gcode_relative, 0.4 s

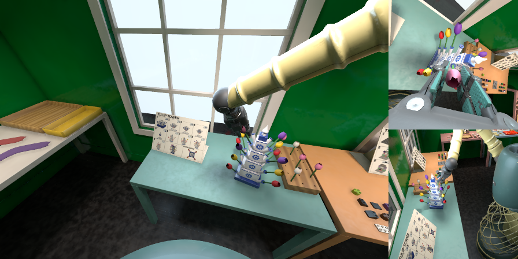R 664 -59 410, 45 -42 -79, -2 -89 45, 28. Base. Camera 133 24 792, 76 21 -61, 27 -96 0

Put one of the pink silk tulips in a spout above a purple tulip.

G91 G1 X0.0 Y-0.9 Z-0.9 A0.0 B0.0 C0.0 S24.9
